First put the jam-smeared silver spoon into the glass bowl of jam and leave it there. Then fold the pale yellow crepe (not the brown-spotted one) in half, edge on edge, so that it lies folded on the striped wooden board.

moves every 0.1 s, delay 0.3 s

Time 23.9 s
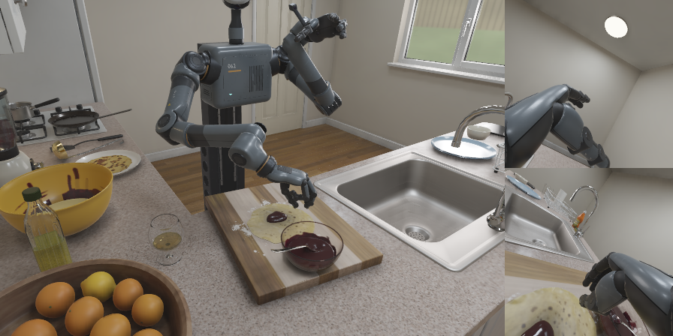C527 R537622439530595494594469482015t517531624i525563625m506563624r487540566e435591504 L547512487460520411418536545096t517513622i529394624m506393625r482393621e583587576

Rt499490502i501513503m500493494
Rt500475502i503528503m500482477
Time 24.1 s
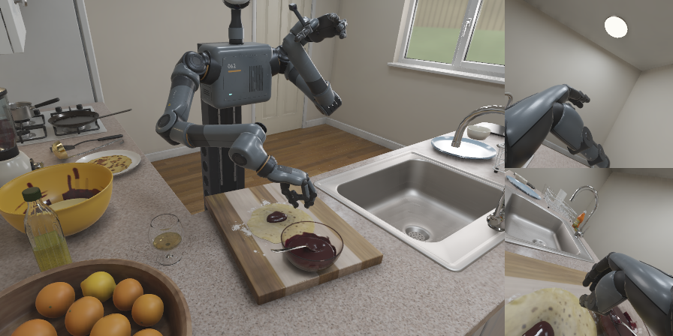C527 R537622439530595494594469482015t517531624i525563625m506563624r487540566e435591504 L546512487459520411418536545096t517513622i529394624m506393625r482393621e583587576

Rt500465499i503534499m500481461
Rt501467496i503528496m500492463
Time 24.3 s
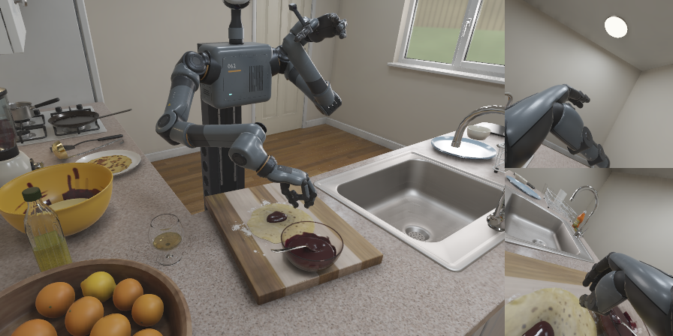C527 R537622439530595494594469482017t517530624i525564625m506562624r487540566e435591504 L547512487459520411418536545096t517513622i529394624m506393625r482393621e583587576

Rm500499479
Rm500499492
